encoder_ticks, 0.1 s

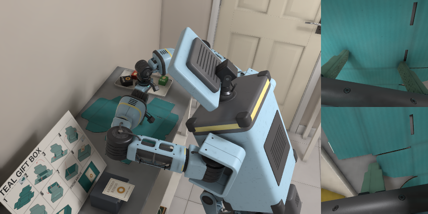R joints 131 29 -105 86 -84 85 -123, 575 -179 874, 1 -9 -100, 4 100 -9, 0. L joints 127 22 -98 102 83 -78 63, 521 39 876, 21 -7 -98, 31 95 0, 100. Torso joints 349. Base. Camera -81 1048 1975, 32 -70 -63, -89 -45 5
3539,2383,853,3024,1096,3010,650,0,3494,2296,938,3204,2995,1164,2763,100,349,0,0,2048

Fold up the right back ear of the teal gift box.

3524,2415,887,3024,1126,2974,620,0,3478,2296,926,3198,2985,1177,2759,100,349,0,0,2048
